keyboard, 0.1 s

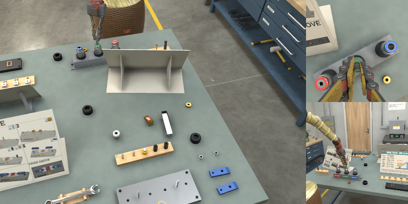R -272 976 1280, -7 95 -30, -99 -3 14, 10. Base. Camera 1146, 3 76 64, 100 -4 0

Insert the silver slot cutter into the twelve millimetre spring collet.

> f3 x10
